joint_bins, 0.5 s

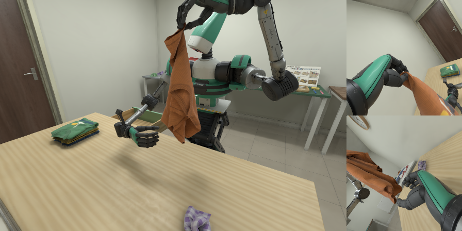R joints 44 21 -33 60 133 -72 -1, 537 -26 952, -54 83 14, 84 55 -1, 46, tips 15 16 124, 21 77 125, 4 77 126, -12 78 122, -28 80 109. L joints 89 39 -28 90 103 -69 -14, 523 96 1351, 29 -62 -73, -32 66 -68, 0, tips 16 -47 121, 22 -59 126, 4 -55 124, -12 -52 122, -28 -54 109. Torso joints 244. Base. Camera 1025 373 1286, -78 -49 -38, -53 85 -1

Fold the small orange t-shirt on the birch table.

117 118 128 139 132 132 133 113 128 129 128 128 127 128 128 126 128 128 128 128 128 127 128 128 128 128 128 128 128 128 0 128 128 128 128 128 128 128 128 128 128 128 128 128 128 128 128 128 128 128
